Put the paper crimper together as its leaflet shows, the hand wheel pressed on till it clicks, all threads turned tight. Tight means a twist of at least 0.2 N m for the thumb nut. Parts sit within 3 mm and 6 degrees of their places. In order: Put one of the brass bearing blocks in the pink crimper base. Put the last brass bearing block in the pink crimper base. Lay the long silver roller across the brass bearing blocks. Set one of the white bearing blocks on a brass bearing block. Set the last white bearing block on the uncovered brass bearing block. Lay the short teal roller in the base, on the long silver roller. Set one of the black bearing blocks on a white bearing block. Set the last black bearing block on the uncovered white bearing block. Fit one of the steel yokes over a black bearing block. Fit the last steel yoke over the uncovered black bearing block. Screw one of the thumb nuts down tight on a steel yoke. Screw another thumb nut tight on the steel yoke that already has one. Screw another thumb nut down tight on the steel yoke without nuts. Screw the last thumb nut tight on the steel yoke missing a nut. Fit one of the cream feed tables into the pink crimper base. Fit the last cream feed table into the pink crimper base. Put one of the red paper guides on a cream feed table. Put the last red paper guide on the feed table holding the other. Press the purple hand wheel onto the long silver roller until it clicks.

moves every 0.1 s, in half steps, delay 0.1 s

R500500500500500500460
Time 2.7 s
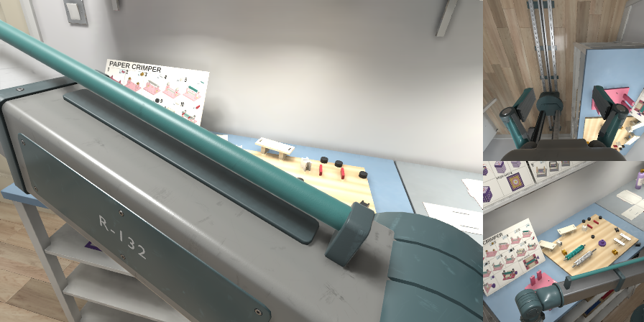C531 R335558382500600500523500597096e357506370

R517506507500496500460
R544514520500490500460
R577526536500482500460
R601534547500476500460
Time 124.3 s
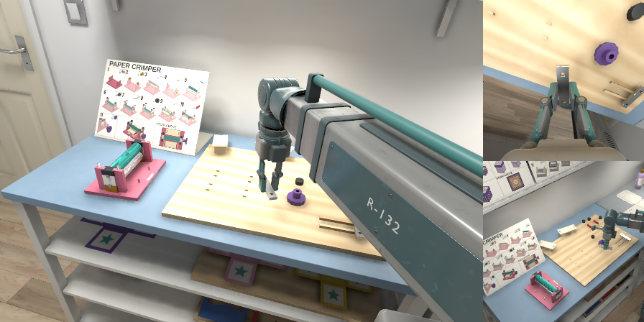C531 R517603395501600500596499529019e523546372

R362484524499456502500
R362484524500456500500
R362484524500456500500
R362484524500456500500
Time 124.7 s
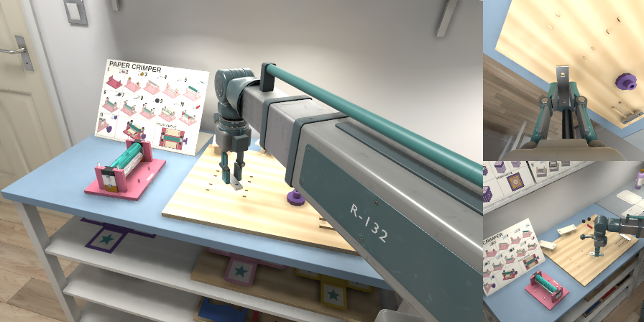C531 R494600399501600500586500552019e503544378

R362484524499456502500
R362484524499456502500
R362484524499456502500
R360484523500456500500
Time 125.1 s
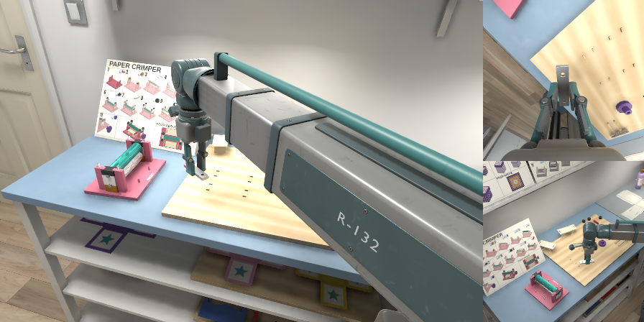C531 R471598403501600499570500572019e482541383

R360484523500456500500
R362484524502456501500
R362484524501458503500
R362484524499458502500
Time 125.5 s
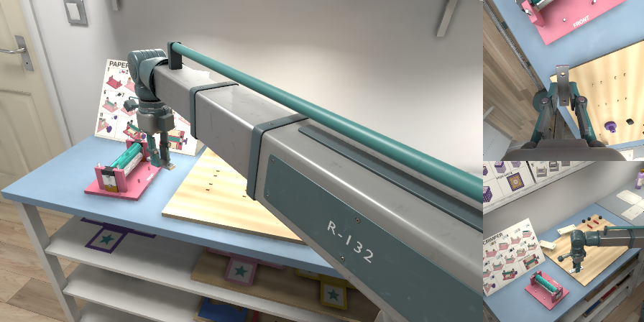C531 R448595407501600500549500587019e461539389

R362486524499456502500
R366496525500458500500
R376512521500460500500
R409534514500472500500
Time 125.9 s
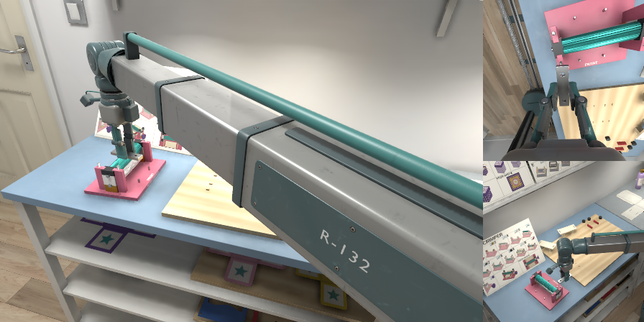C531 R426594412501600500527500596019e440538394

R444550509500482500500
R476544503
hold
hold
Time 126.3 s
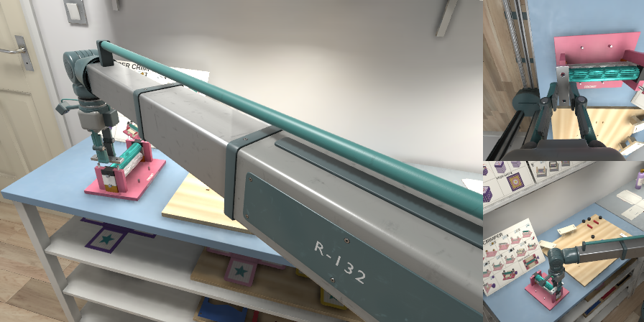C531 R416601413501600500516500599019e433544396

hold
hold
R502500501
R502502501501500503500
R503506499
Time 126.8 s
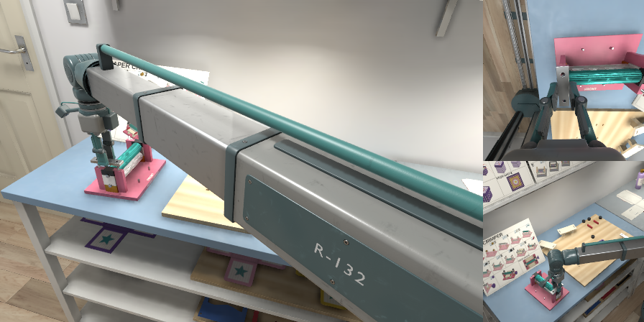C531 R416601413501600500516500599019e433544396

R503510499
R503512499
R500514500
R500514500
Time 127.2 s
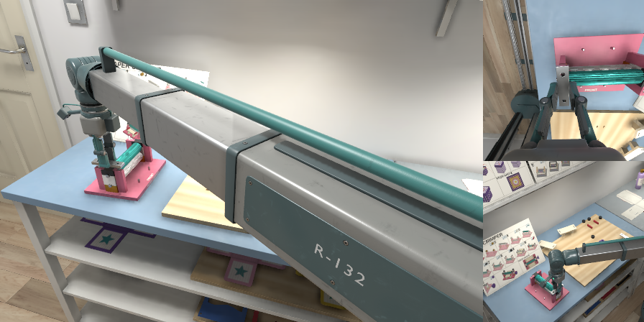C531 R416603413500600500516500599019e434546395

R500514500
R500514500
R500510500
hold
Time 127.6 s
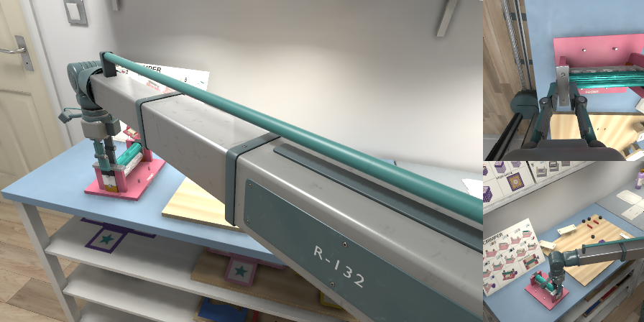C531 R416606413500600500516500599019e434548395

hold
R500502500500500500513
hold
hold
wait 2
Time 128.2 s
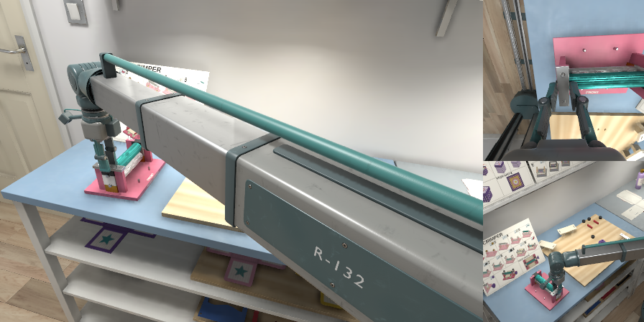C531 R416606413500600500516500599027e434549395

hold
R500498500
R503476499
R508448498500502500506
R533430493500510500500
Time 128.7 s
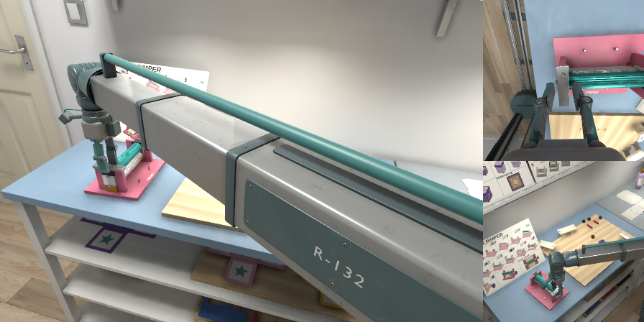C531 R417604413500600500516500599032e434546395

R568432487500520500500
R603456482500528500500
R624482479500534500500
R634504475500538500500
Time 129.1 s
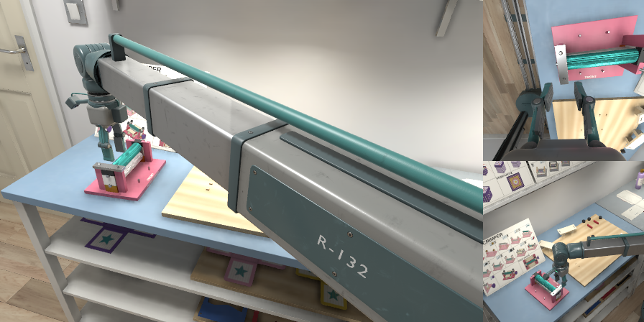C531 R428594411500600500527500596038e448538392

R636512475500540500500
R636516475500540500500
R636516475500540500500
R636516475500538500500
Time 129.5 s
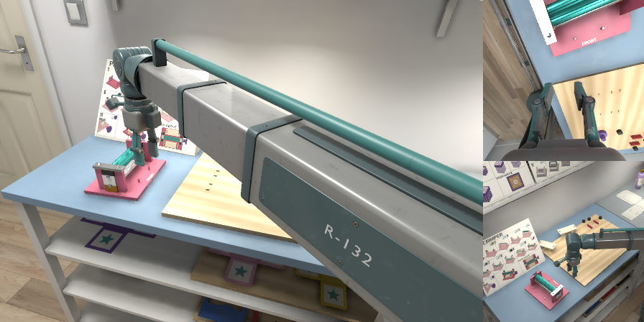C531 R451596407499600500548500588038e469540386

R636516475498538499500
R636516475498538499500
R636516475499540497500
R636516475501540498500
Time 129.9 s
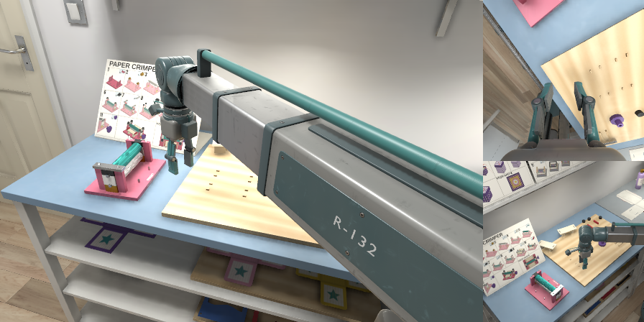C531 R470598403499600500564501577038e485542382

R637514473501540498500
R637514473500538500500
R636514475498538499500
R636516475498538499500
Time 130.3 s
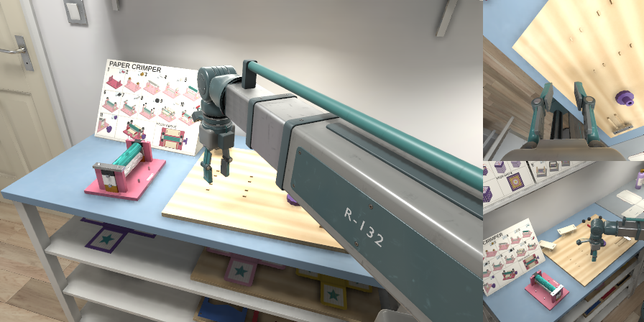C531 R493601399499600500580500560038e505544376

R636516475499540497500
R636516475501540498500
R636516475501540498500
R636516475500538500500
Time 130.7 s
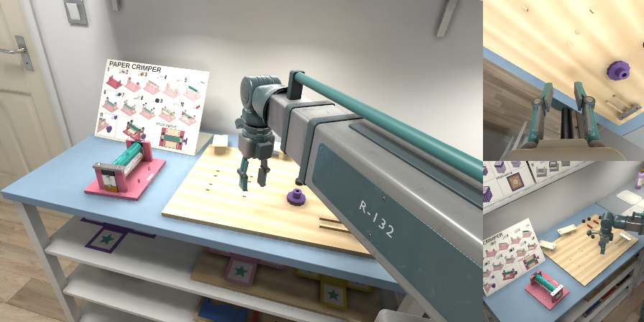C531 R519604394499600500593500538038e529547369

R636516475498538499500
R636516475498540499500
R636516475499540497500
R636516475501540498500
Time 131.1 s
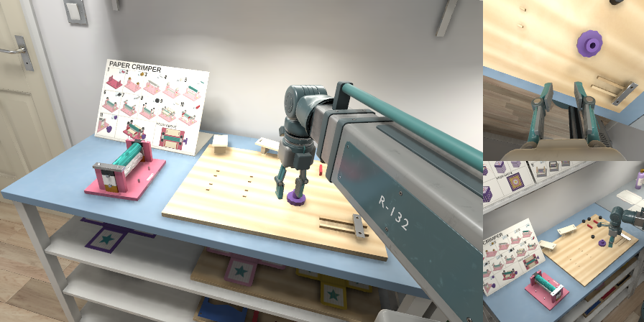C531 R541606390499600499599501516038e548549365

R637516473501538498500
R636514475501538498500
R634514475499538497500
R620512478499534497500
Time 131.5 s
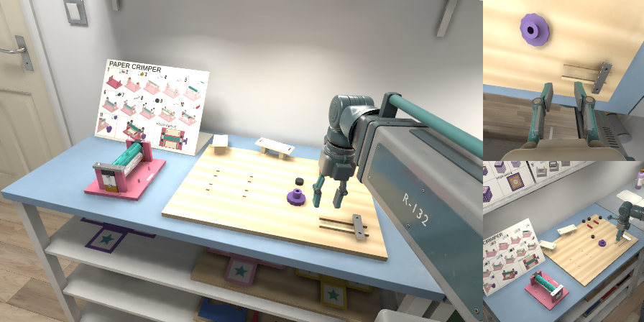C531 R564609385499600500600501494038e567551360

R599512481498528499500
R568508487500520500500
hold
hold
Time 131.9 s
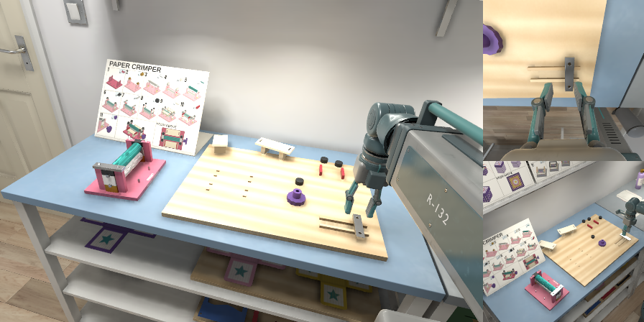C531 R580611382499600500598501478038e577552357

R503500499499500497500
hold
hold
R501522503
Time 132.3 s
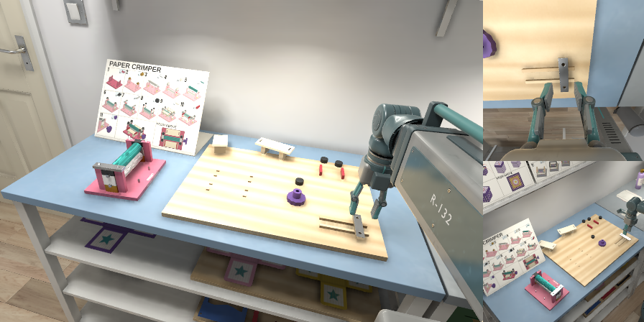C531 R581611382500600500597500477038e577552357

R502542504
R502558504
R501556503
R500542500
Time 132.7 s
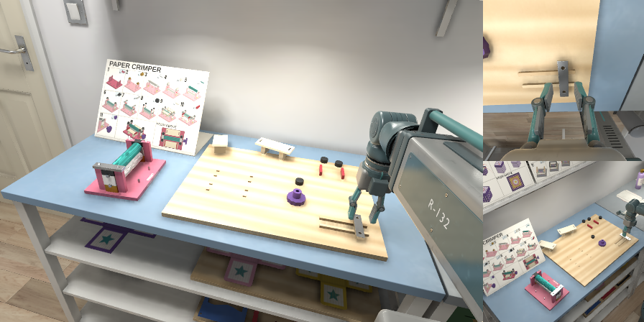C531 R581618382500600500597500478038e577559358

R500526500
hold
hold
hold
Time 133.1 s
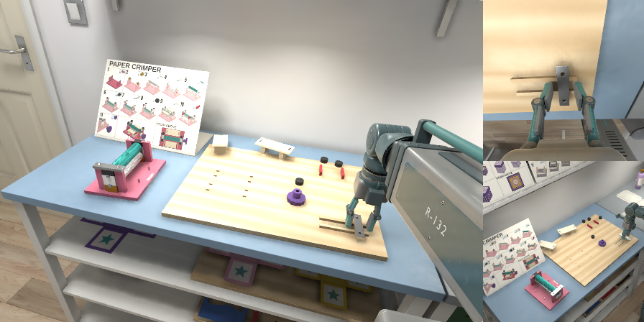C531 R581622382500600500597500478038e577561358

R500500500500500500462
hold
hold
hold
hold
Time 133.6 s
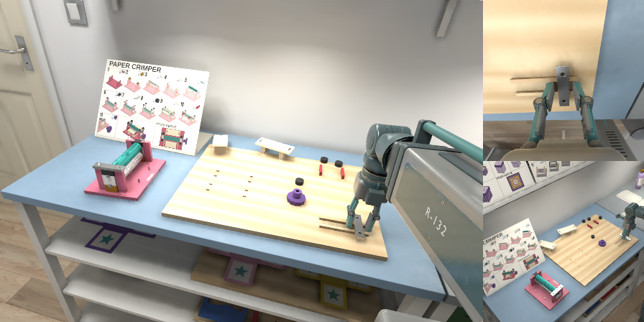C531 R581622382500600500597500478023e577561358

hold
hold
hold
R496468502500498500500
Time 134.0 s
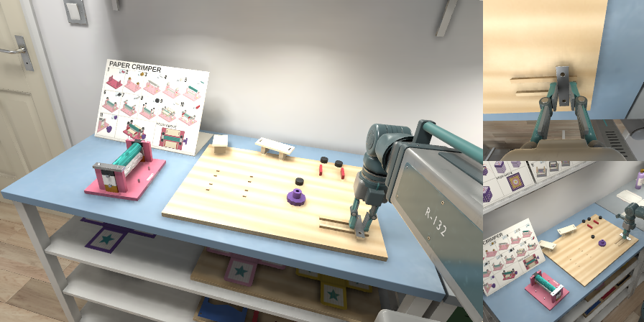C531 R581622382500600500597500478019e577561358

R488438507500496500500
R462418518500488500500
R432420530500480500500
R402440543500472500500
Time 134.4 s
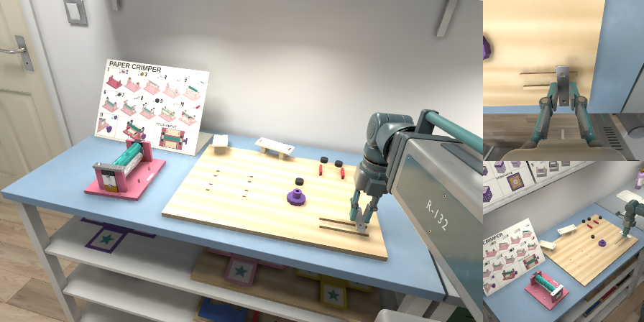C531 R578613384500600500598500481019e573552360

R385462551500466500500
R376478557499462502500
R373484558501462503500
R371486558501462503500
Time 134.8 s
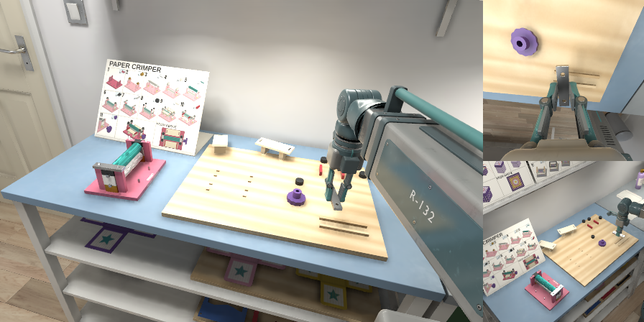C531 R559606393501600500600499500019e558548369

R372486557502462501500
R371486558500462500500
R371486558500462500500
R371486558499462502500
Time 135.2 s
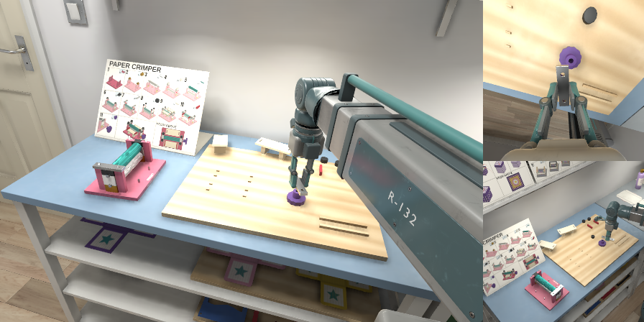C531 R538604403501600500598499522019e540546379

R372486557501462503500
R372486557501462503500
R372486557502462501500
R372486557500462500500
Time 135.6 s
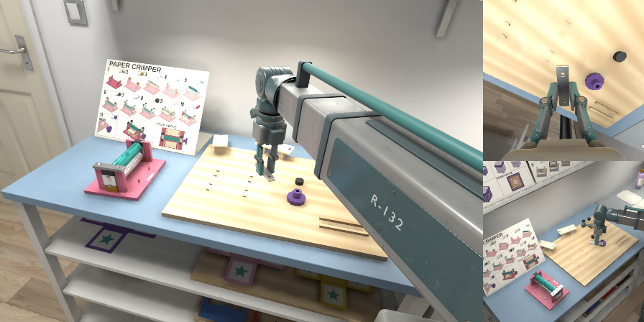C531 R517601412500600500590500543019e522544390

R372486557500462500500
R373486558499462502500
R372486559499462502500
R372486559499462502500
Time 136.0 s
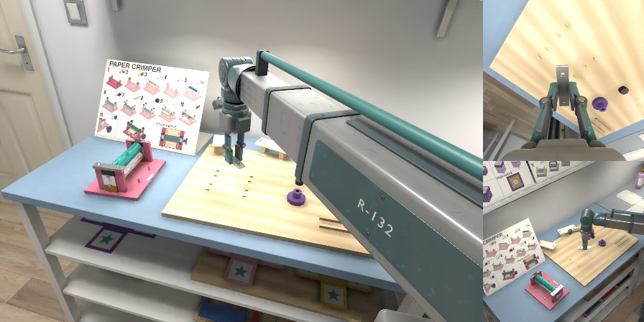C531 R498599421501600500580500559019e507543398

R371486558502462501500
R372486557502462501500
R372486557502462501500
R372488557500462500500
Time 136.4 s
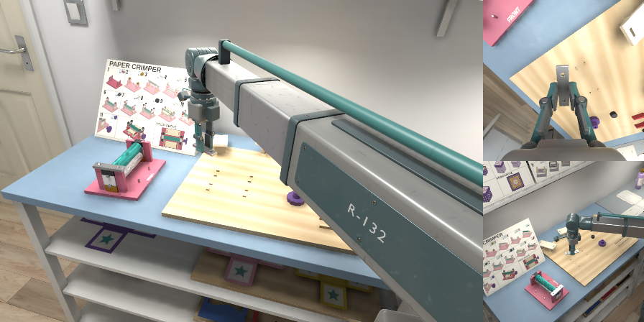C531 R474597432500600500563500577019e483540411

R372488557500462500500
R373486558500464500500
R372486557499464502500
R373486558501462503500
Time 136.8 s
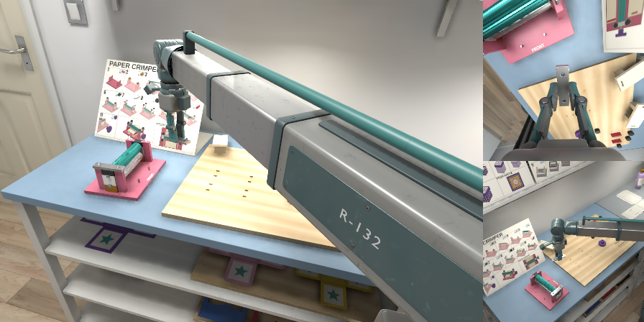C531 R455595440501600500547500588019e468539419

R372488557501462503500
R376498557502464501500
R385512551500466500500
R415536538500476500500
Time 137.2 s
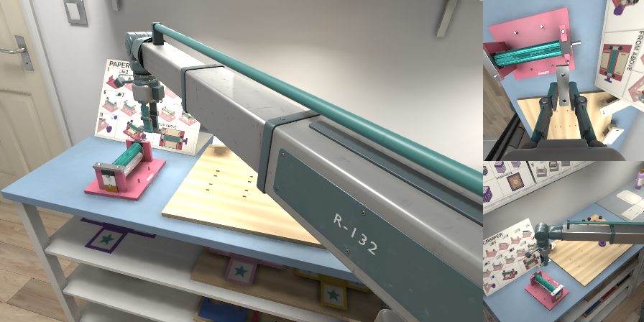C531 R432594451500600500525500597019e444538432

R450552522500484500500
R477544509
R493524503
hold
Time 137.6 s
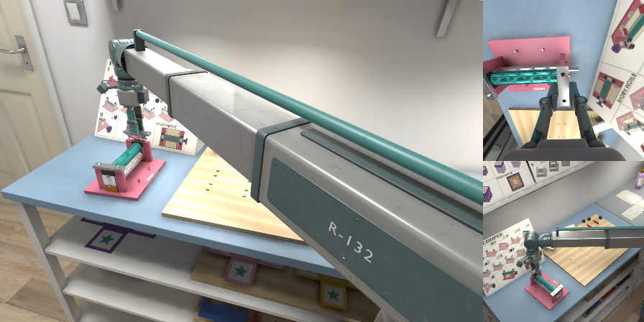C531 R423601455500600500516500599019e438544435

hold
hold
R500502500
R500504500
R499508502502500501500
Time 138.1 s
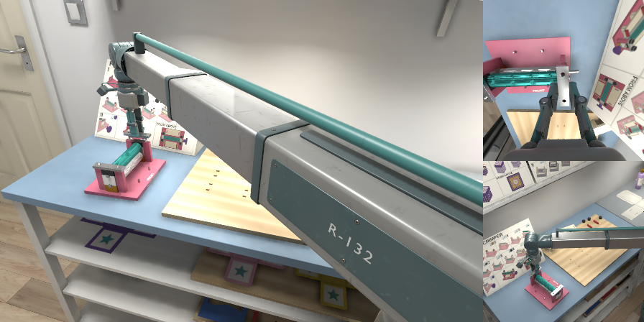C531 R423601455500600500516500599019e438545435

R499510502
R500512500
R500514500
R500516500
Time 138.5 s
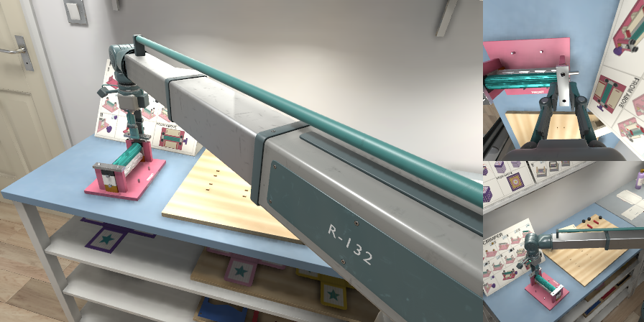C531 R423603455500600501516499599019e438546435

R500516500
R500512500
R500508500
hold
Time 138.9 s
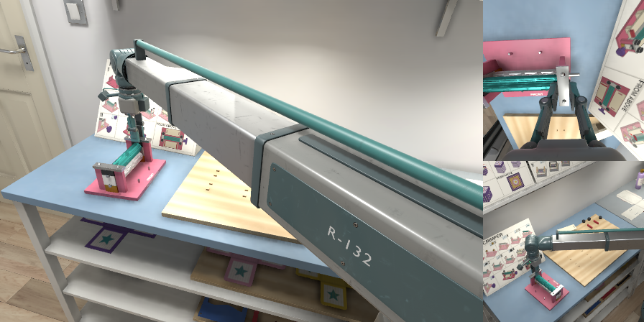C531 R423606455500600500516500599019e438548435

hold
R500502500500500500513
hold
hold
hold
